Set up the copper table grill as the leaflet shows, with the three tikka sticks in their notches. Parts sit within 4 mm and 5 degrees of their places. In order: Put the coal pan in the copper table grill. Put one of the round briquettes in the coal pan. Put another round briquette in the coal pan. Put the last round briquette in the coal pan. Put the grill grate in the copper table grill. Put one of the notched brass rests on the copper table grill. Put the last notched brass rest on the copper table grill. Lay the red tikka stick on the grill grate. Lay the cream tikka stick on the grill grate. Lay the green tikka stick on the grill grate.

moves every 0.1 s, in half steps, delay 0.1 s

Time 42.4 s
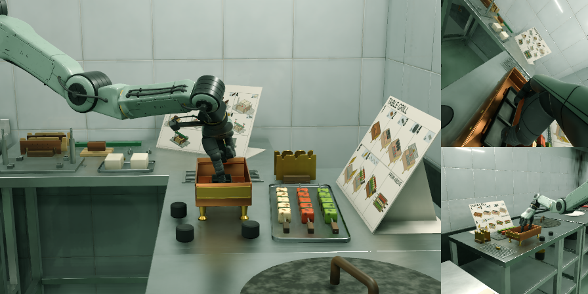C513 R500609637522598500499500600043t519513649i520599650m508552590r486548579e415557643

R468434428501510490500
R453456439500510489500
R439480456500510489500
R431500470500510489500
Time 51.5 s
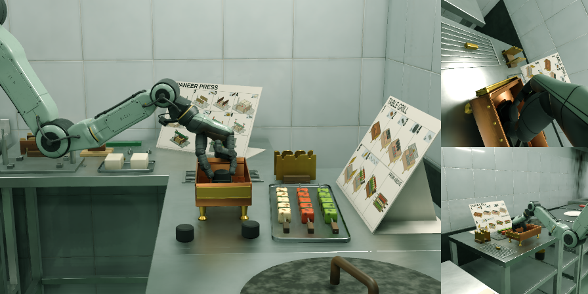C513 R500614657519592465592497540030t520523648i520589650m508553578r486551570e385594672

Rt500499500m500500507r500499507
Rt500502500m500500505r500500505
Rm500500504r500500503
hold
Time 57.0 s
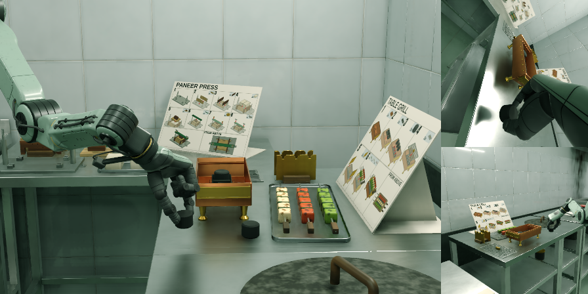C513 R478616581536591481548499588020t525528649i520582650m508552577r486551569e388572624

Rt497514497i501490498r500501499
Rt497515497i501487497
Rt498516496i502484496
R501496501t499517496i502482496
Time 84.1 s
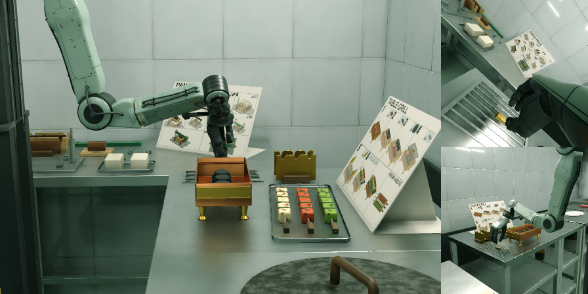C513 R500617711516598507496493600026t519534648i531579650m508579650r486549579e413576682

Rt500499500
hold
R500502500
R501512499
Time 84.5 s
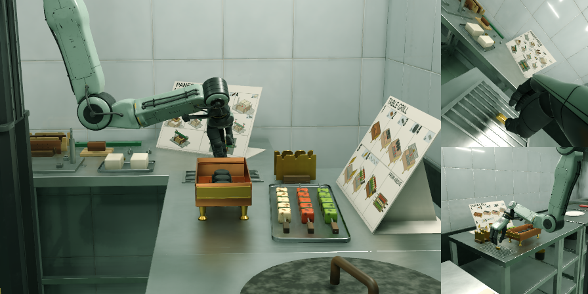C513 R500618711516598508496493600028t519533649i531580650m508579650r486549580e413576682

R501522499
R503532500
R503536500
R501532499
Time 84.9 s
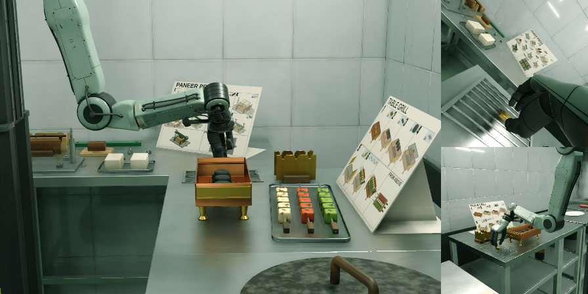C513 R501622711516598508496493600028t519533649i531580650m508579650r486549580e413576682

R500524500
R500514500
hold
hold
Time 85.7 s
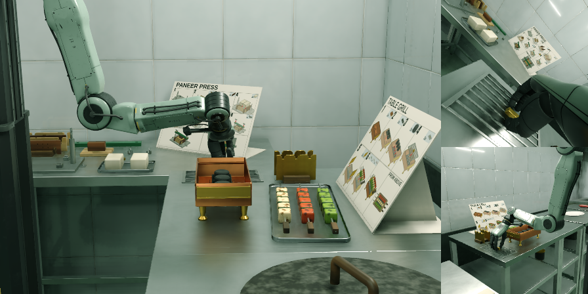C513 R501628711515599507496493600023t520535649i531577650m508577650r486549580e413576682

Rt500504500i500494500m500494500
Rt500504500i500494500m500494500
Rt500499500i500498499m500494499
Rm500494500
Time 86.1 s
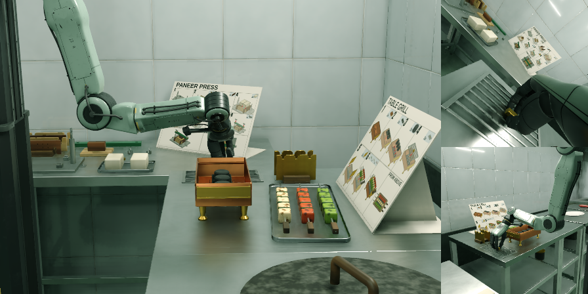C513 R500628711515599507496493600013t519538649i531571651m508569650r486549580e412576682

Rt500506498i499494498m500497498
Rt501516496i498490498m499494497r500500497
Rt502524493i497486496m499491494r500500496
R501500499t503525492i497486495m499490495
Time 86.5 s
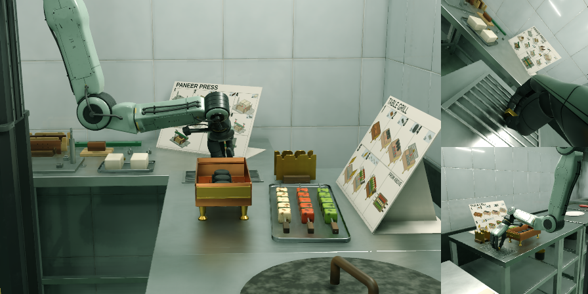C513 R500628711515599507496493600012t519538649i531570651m508567650r486549579e412576682

R501492499r500500497
R500480500r500500497
R500466500r500500497
R500458500r500501497
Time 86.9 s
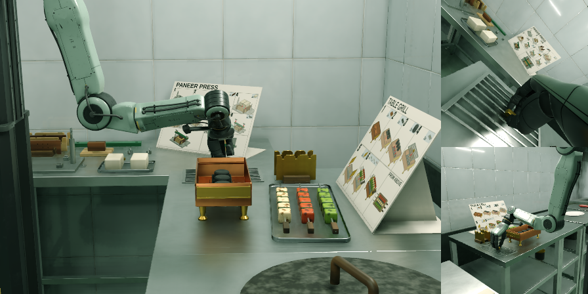C513 R500626711515599507496493600009t518540649i531570651m508566650r486549574e412576682

R500460500
R500472500m499490495r500501497
R500486500
Rr500501497
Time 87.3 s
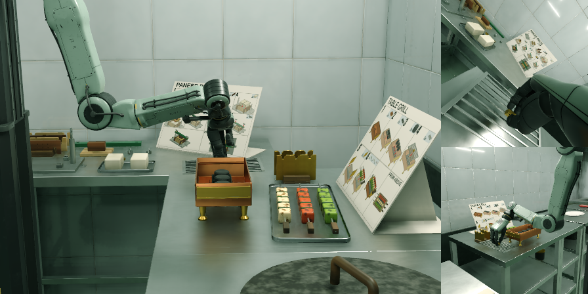C513 R500619711515599507496493600009t518540649i531570651m508566650r486550571e413576682

hold
hold
R500480497500502500500
R500460494500504500500
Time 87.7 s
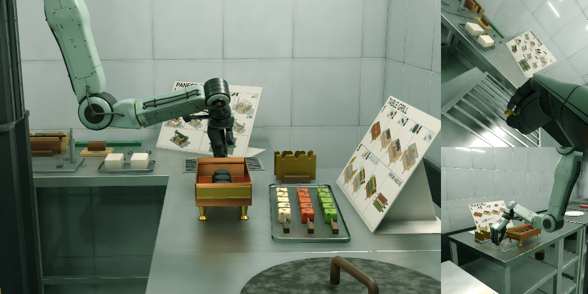C513 R500618711515599507496493600009t518540649i531570651m508566650r486551568e413576682

R500438483500512500500
R500426469500520500500
R499428459500528500500
R500438452499534501500
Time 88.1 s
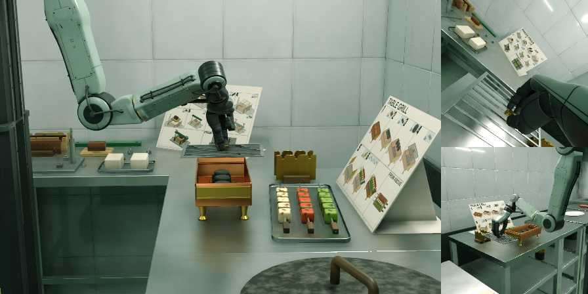C513 R501604706516599506508493599009t518540649i531570651m508566650r486551568e413576681

R500444449499536501500
R501448451499536501500
R501452451499534501500
R501456448497534500500
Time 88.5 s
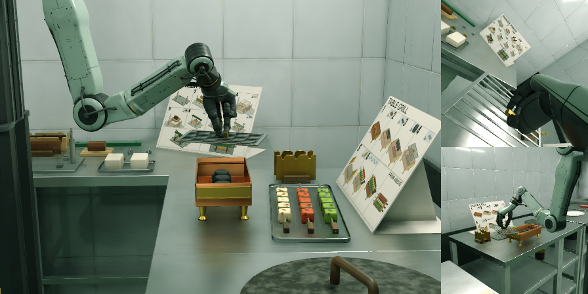C513 R501592695516599501535494594009t518540649i531570651m508566650r486551568e411576679

R501460448497536500500
R500464449499536501500
R501468451499534501500
R503474449499534501500
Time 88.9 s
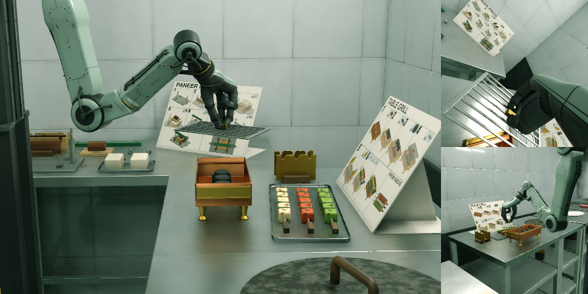C513 R501584683515599496559495581009t518540649i531570651m508566650r486551568e410576678

R503480449499536501500
R501486451499536501500
R500494449497536500500
R501502448497536500500
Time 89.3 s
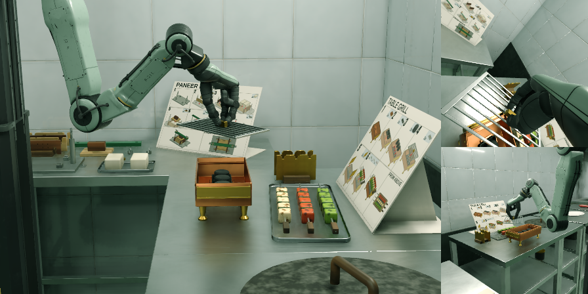C513 R501581672512599492578496562009t518540649i531570651m508566650r486551568e409576677

R501512451499534501500
R501520451499534501500
R503530449499536501500
R503536449499536501500
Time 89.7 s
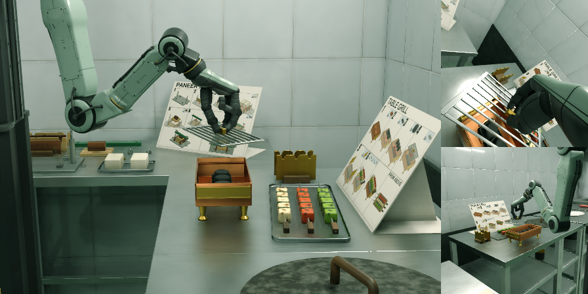C513 R501584660508599489592497539009t518540649i531570651m508566650r486551568e406577677

R501538451499534501500
R501538451499534499500
R501538453499532499500
R501538459499528501500
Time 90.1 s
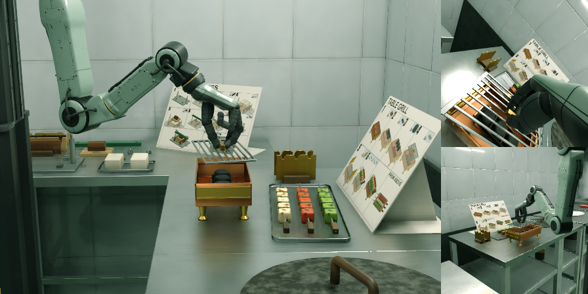C513 R502593649504599487599497513009t518540649i531570651m508566650r486551568e402578678

R501534470499520501500
R501530484497512500500
R500516494
hold
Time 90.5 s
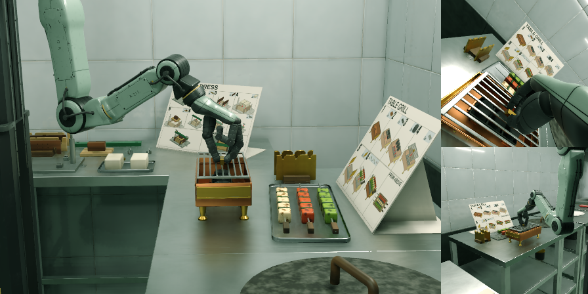C513 R502601643502599486600498499009t518540649i531570651m508566650r486551568e399578679

R499498501500500500500
hold
hold
R501508501
R503518503
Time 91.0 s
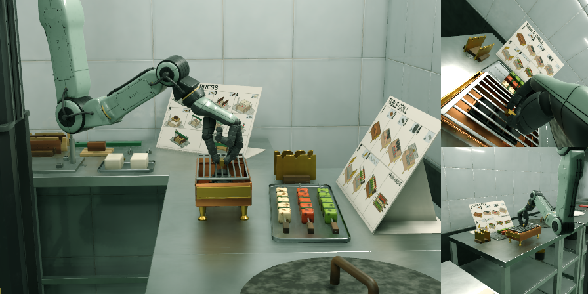C513 R502601643502599486600498499009t518540649i531570651m508566650r486551568e399578680

R500520503
R499518501
R500510500
hold
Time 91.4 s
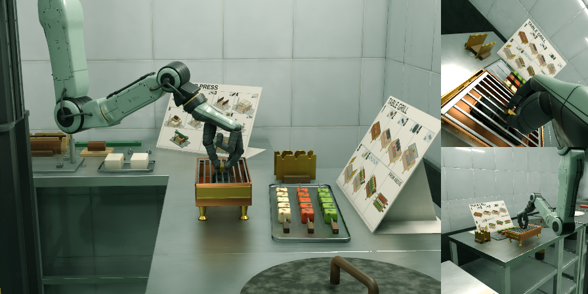C513 R502605643502599486600498499009t518540649i531570651m508566650r486551568e397578680

hold
R499500501t504517494i498490496m500492496r500501500
Rt501506499i499496499m500497499
Rt500499500i500501500m499500500r500499500
Rm499501500r500499500
Ri500502500
Rt500499500i500502500m500501500
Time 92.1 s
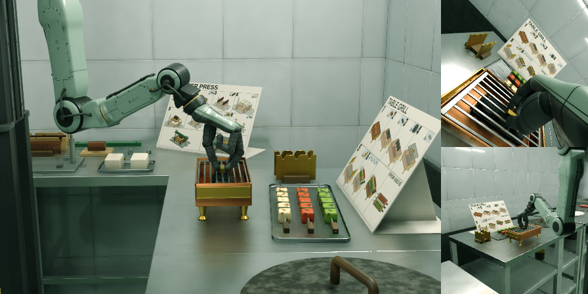C513 R502606643502599486600498499012t518538649i530571651m507568650r486551568e397578680

Rt500497500i500503500m500503500
Rt501494500i500506500m501509500r500499503
Rt501497500r500499506
Rt501500500i500503500m500504500r500499506
Rt501502500r500499507
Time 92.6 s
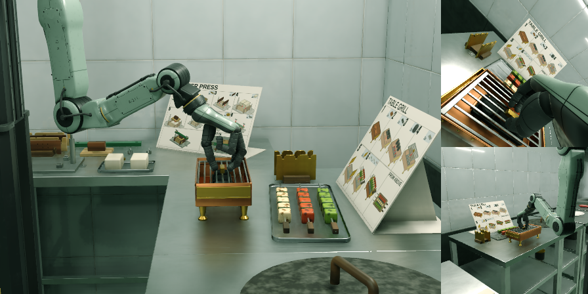C513 R502606643502599486600498499024t519534649i530577651m508576650r486549572e397578680

Ri500499500r500499506
hold
Rt500501500r500500502
Ri500500499
R500496500
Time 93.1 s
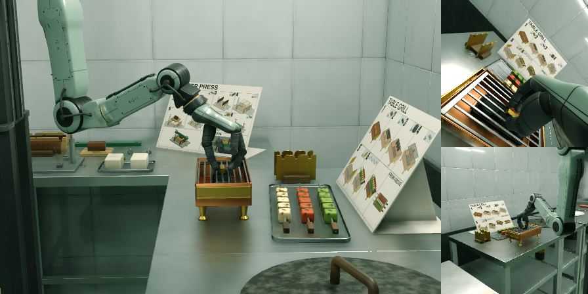C513 R502606643502599486600498499021t519536649i530576651m508576650r486548579e397578680

R503484506501504499500
R506472514504508496500
R513468527507514493500
R516472538511522492500
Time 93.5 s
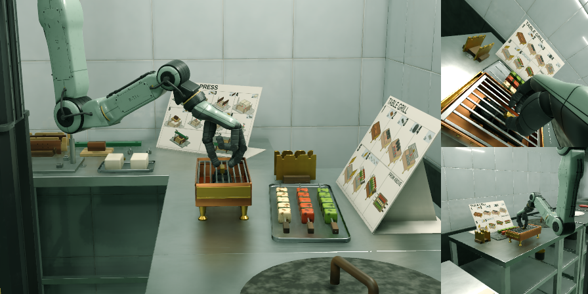C513 R503603645503599488600496496021t519536649i530576650m508576650r486548579e397578680

R518476544514526489500
R521478547514528486500
R521480547513530487500
R523482548513530487500
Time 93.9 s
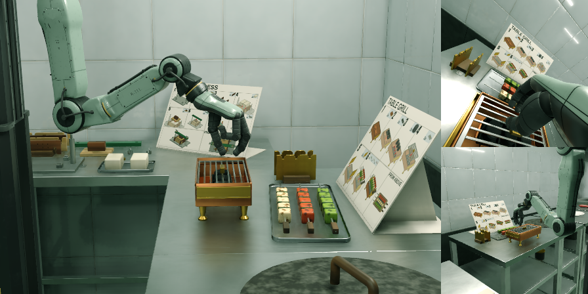C513 R507597654510599496597489477021t519536649i530576650m508576650r486548579e396578682

R525482548511530486500
R525484548510530484500
R527486547510532484500
R528488548510532487500
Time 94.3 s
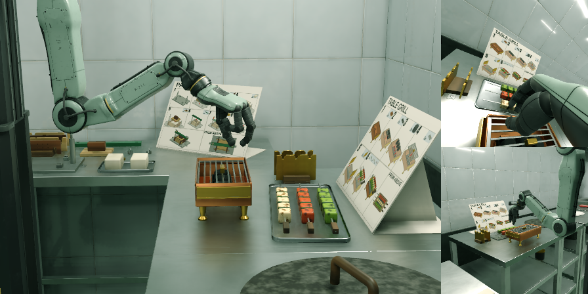C513 R513593665520598501587483454021t519536649i530576650m508576650r486548579e395578683

R531490548508532489500
R535492547508534489500
R538496547508534489500
R540498545507534490500
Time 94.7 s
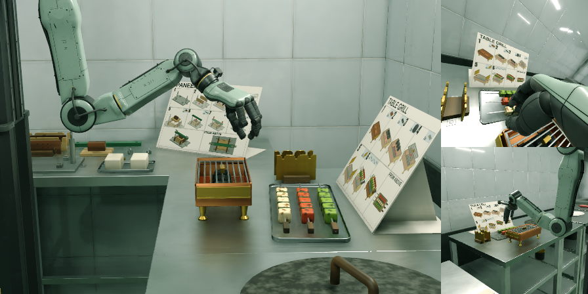C513 R520591675530596501570479432021t519536649i530576650m508576650r486548579e401578684

R544502544506536492500
R548506542507536493500
R551512537508534497500
R552518533510532499500
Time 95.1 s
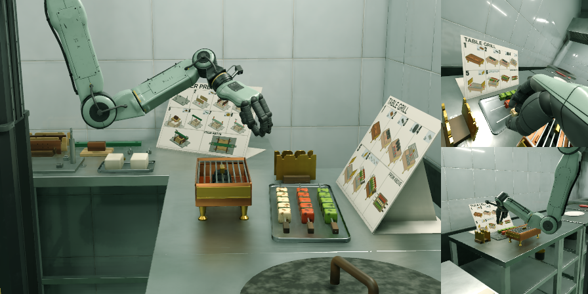C513 R530591685536593496547478415021t519536649i530576650m508576650r486548579e414575689

R554520528508530500500
R557522525508528500500
R555524524510528501500
R555526524511528500500
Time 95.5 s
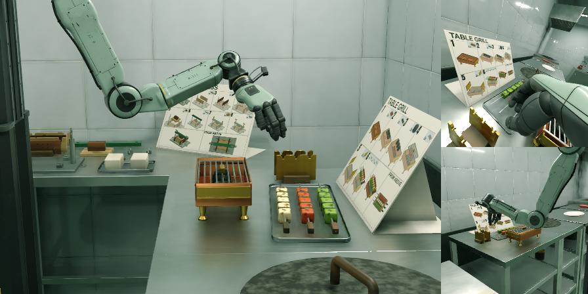C513 R542595691536593494525484405021t519536649i530576650m508576650r486548579e431569696

R552524524510526499500
R545524520508524500500
R531526514506518500500
R520524508504510499500
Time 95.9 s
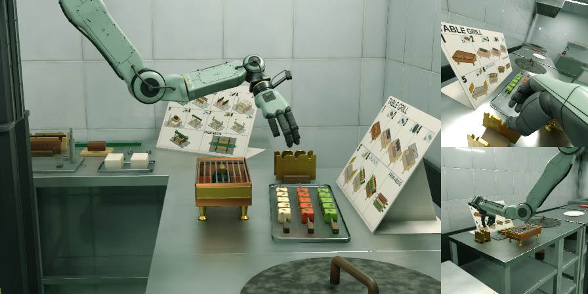C513 R554602696534594493505491401021t519536649i530576650m508576650r486548579e447559702

R507514504
R500504500
hold
R500500500
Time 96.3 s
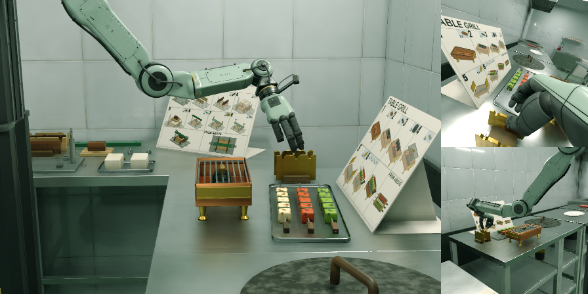C513 R556605697535594493500493400021t519536649i530576650m508576650r486548579e451556704

R501502501t500498500i500501500m501502500
R500512500
R500524500501500501500
R499536499
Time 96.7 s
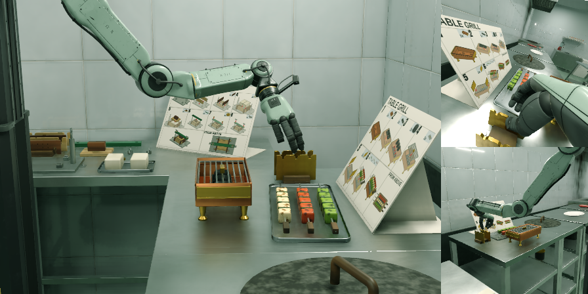C513 R557606697535594493501493400023t519535649i531577650m508577650r486548579e451556704

R499540499
R500536500
R500526500
R500514500
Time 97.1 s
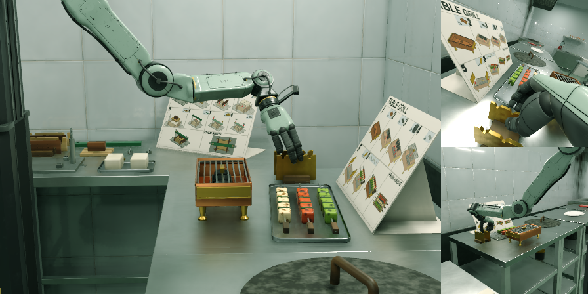C513 R556614697534594494501493400024t519534649i531577650m509578650r486548579e452556704

hold
hold
hold
hold
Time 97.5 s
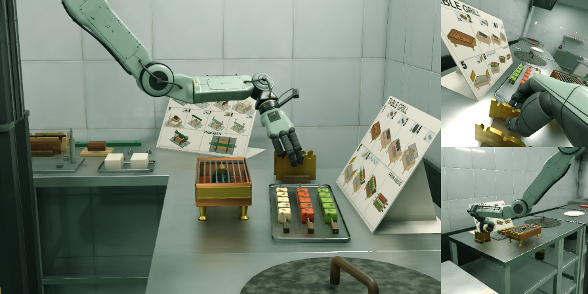C513 R556616697534594494501493400024t519534649i531577650m509578650r486548579e452556704

Rt500504500i500497500m500496500
Rt500506500i500496500m500494500
Ri500496500m500494500
Rt500505500i500496500m500494500
Rt500505500i500496500m500494500
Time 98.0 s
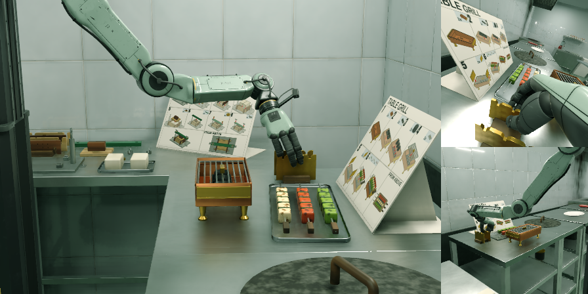C513 R556616697534594494501493400015t519539649i531574650m509572650r486548579e452556704

Rt500505500i500496500m500494499
Rt500505500i500495500m500494499
Rt500501500i500495500m499499500
Ri500495500
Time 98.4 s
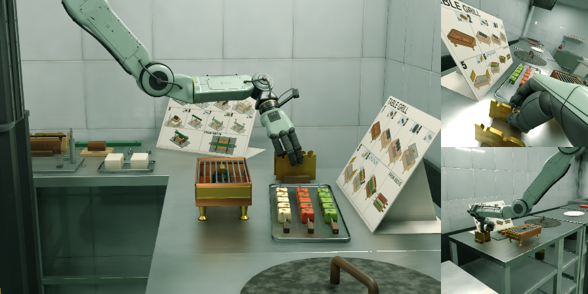C513 R556616697534594494501493400004t519544649i531568650m509566650r486548579e452556704

Rt500500499
Rt501509497i499498499m500495498r500500499
Rt501517495i499496498m500492497r500500497
Rt502521493i498493496m499491495r500500496
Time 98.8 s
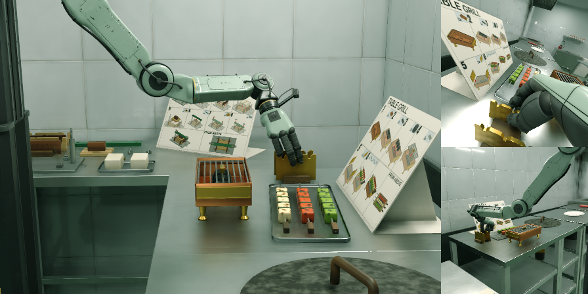C513 R556616697534594494501493400003t519544649i531565650m508566650r486548579e452556704

Rm499490495
Rt502518494i498492497r500500497
Rr500500497
R500494500i499491497r500500497
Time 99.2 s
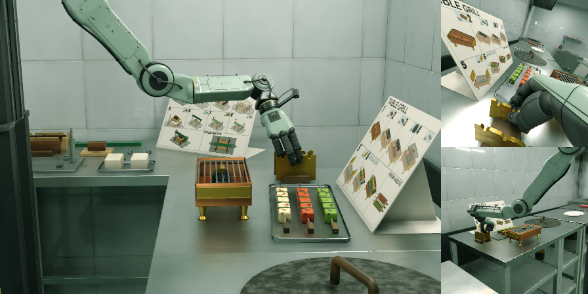C513 R556616697534594494501493400001t519546648i530566650m508566650r486548575e452556704

R500484500r500501497
R500470500
R500460500r500501497
R500460500
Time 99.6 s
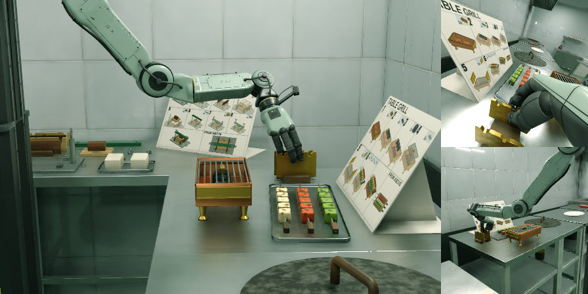C513 R556613697534594494501493400001t520546649i531566650m508566650r486549571e451556704

R499468501r500501498
R500480500
Rr500502499
hold
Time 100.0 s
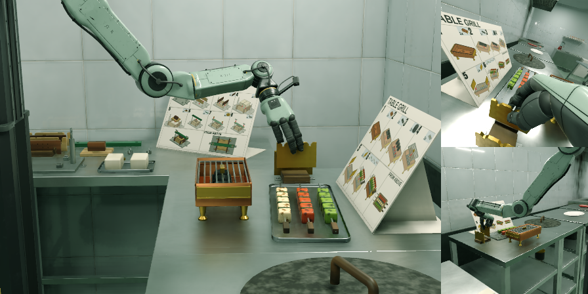C513 R556606697534594494501493400001t520546649i531566650m508566650r486550568e451556704

hold
R489484497
R475470491
R451468482
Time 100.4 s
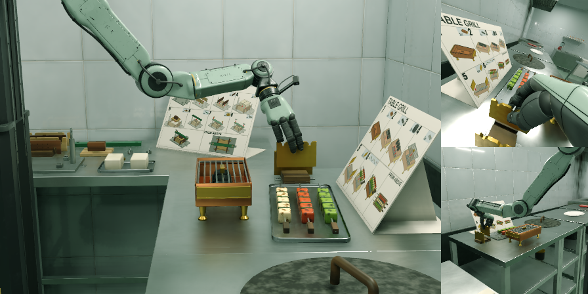C513 R556605697534594494501493400001t520546649i531566650m508566650r486552568e450557703

R434470473
R419472467
R411474465
R407476463500500503500
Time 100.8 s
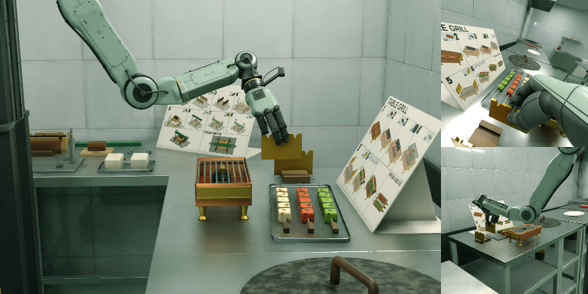C513 R542598692534594494501494400001t520546649i531566650m508566650r486552568e438565699

R405474462
R404472460
R401474460
R405476462
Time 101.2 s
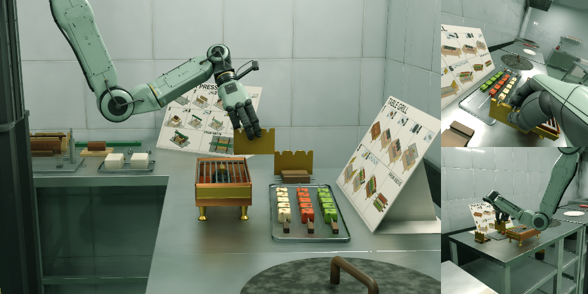C513 R521592684534594495501494400001t520546649i531566650m508566650r486552568e421573693

R414480465
R434490473501500501500
R455506483
R477510491
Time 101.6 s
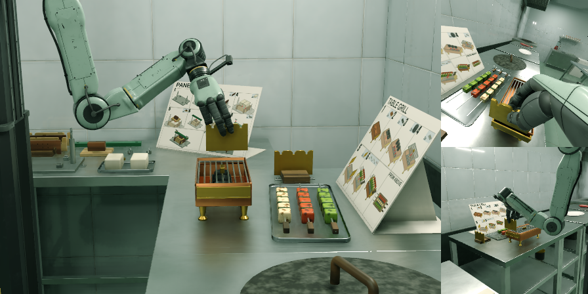C513 R503588677534594496501495400001t520546649i531566650m508566650r486552568e406577688

R492506497
hold
hold
hold
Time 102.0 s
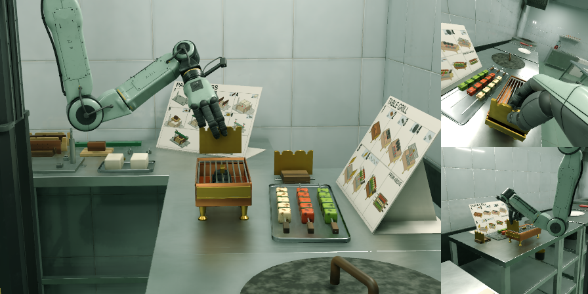C513 R499590676534594496501495400001t520546649i531566650m508566650r486552568e402578687

R501506501499500501500
R503514503
R503514503
R500510500
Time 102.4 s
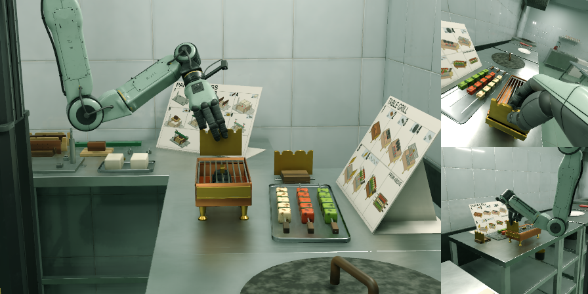C513 R500592676533594495501494400001t520546649i531566650m508566650r486552568e402578687

R500506497
R499504496
R499506496
R499510499
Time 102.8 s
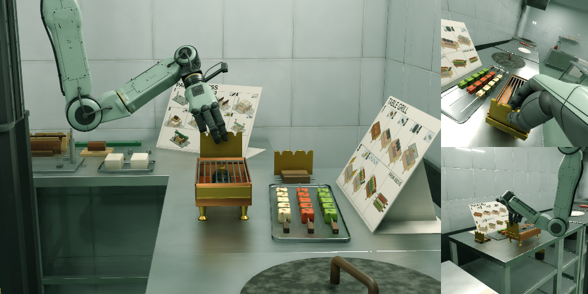C513 R500594675533594495501494400001t520546649i531566650m508566650r486552568e401578686

R500516500
R500522500
R497522500
R497520500
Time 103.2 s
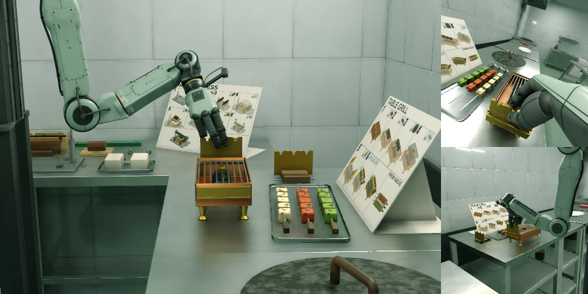C513 R500598675533594495501494400001t520546649i531566650m508566650r486552568e400578686

R500512500
R500506500
hold
hold
